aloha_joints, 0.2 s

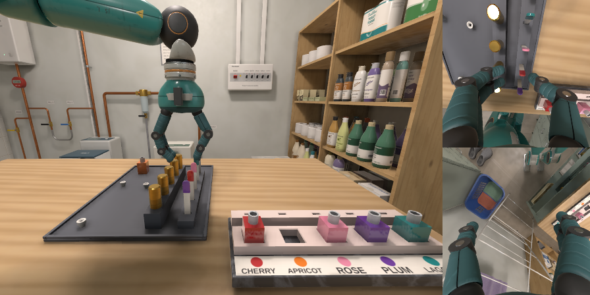R joints 156 -13 116 111 50 98 26, 329 -270 377, 0 0 -100, 0 100 0, 126, tips 0 -75 146, 12 74 147, -12 74 147. L joints 75 96 -69 113 -81 81 -8, 388 398 126, 0 1 -100, 74 -67 -1, 39, tips 0 29 146, 12 -27 146, -12 -27 146. Torso joints 482. Base. Head 45 14. Camera 174 66 237, 68 69 -25, 71 -70 0
[1.314, 1.668, -1.203, 1.964, -1.416, 1.419, -0.132, 0.31, 0.000, 0.029, 0.146, 0.012, -0.027, 0.146, -0.012, -0.027, 0.146, 2.723, -0.235, 2.021, 1.946, 0.866, 1.718, 0.461, 1.00, 0.000, -0.075, 0.146, 0.012, 0.074, 0.147, -0.012, 0.074, 0.147, 0.482, 0.000, 0.000, 0.000, 0.792, 0.250]

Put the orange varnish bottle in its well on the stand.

[1.263, 1.736, -1.203, 1.857, -1.396, 1.393, -0.295, 0.31, 0.000, 0.029, 0.145, 0.012, -0.026, 0.146, -0.012, -0.026, 0.146, 2.723, -0.236, 2.021, 1.946, 0.865, 1.718, 0.462, 1.00, 0.000, -0.075, 0.146, 0.012, 0.074, 0.147, -0.012, 0.074, 0.147, 0.482, 0.000, 0.000, 0.000, 0.790, 0.250]
